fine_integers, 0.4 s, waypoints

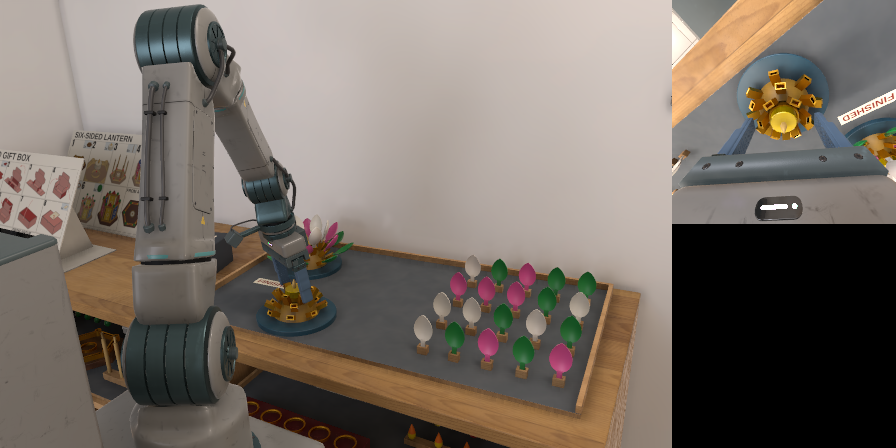R 478 132 74, 16 -8 -98, 47 88 1, 86. Base. Camera -364 -496 568, 80 50 -33, 51 -86 -5
47793,13186,7376,7214,28722,-536,8583,0,0,0

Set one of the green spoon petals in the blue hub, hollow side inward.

47648,12823,11355,7095,28804,-571,8583,5,0,1
